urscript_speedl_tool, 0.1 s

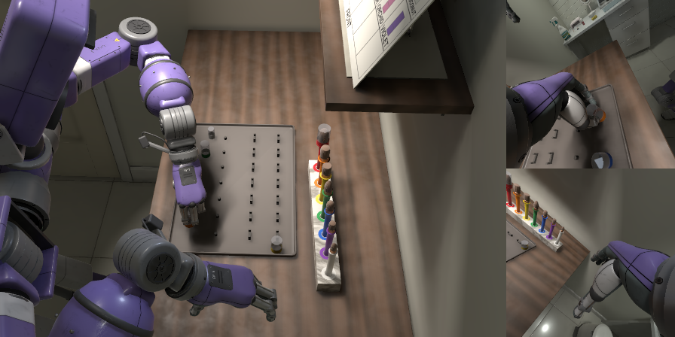R -44 793 376, 0 100 0, 99 0 13, 96, tips 15 -12 123, 21 106 124, 4 106 125, -13 107 122. L -162 1005 708, 0 100 0, -25 0 97, 21, tips 15 -28 124, 23 -64 125, 6 -62 126, -10 -40 60. Base. Camera 1055, -1 77 64, 100 1 0

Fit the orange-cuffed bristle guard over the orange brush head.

speedl(in_tool([0.000, 0.000, 0.000, 0.00, 0.00, 0.00]), a=5) # right
rq_move(0) # right
set_thumb([0.000, 0.000, 0.000]) # right
set_index([0.000, 0.000, 0.000]) # right
set_middle([0.000, 0.000, 0.000]) # right
set_ring([0.000, 0.000, 0.000]) # right
speedl(in_tool([-0.114, -0.005, -0.074, -0.02, 0.08, -0.17]), a=5) # left
rq_move(239) # left
set_thumb([0.000, 0.000, 0.000]) # left
set_index([0.000, 0.000, 0.000]) # left
set_middle([0.000, 0.000, 0.000]) # left
set_ring([0.000, -0.010, -0.017]) # left
set_base([0.000, 0.000, 0.00])
